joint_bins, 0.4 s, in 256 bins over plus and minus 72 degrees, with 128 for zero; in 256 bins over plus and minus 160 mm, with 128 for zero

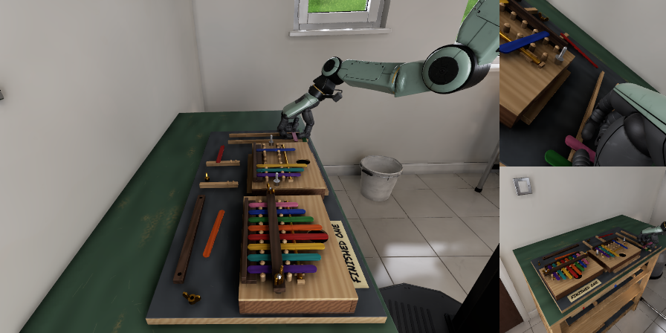R joints 41 16 71 33 -69 -65, 559 -266 28, 0 0 -100, 96 28 0, 6, tips 22 38 128, 24 75 130, 8 52 89, -13 48 79. Torso joints 797. Camera 431 629 434, 28 -82 -50, -95 -30 -3

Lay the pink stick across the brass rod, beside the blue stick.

128 128 128 128 128 128 0 128 132 127 128 124 127 128 128 128 128 128 128 128
